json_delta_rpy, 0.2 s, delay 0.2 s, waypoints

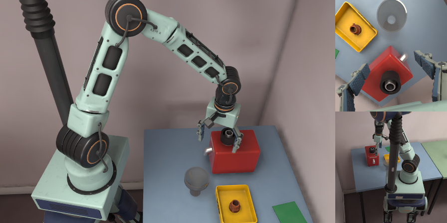R 403 233 194, 0 1 -100, -96 26 0, 112. Base. Camera 358 -506 1049, -13 70 -70, 98 18 0

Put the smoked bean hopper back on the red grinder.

{"arm": {"position": {"x": -36.5, "y": -58.2, "z": -27.9}, "rotation": {"roll": -0.2, "pitch": -0.1, "yaw": 44.8}}, "base": {"forward": 0.7, "left": 0.3, "turn_left": 0.0}}
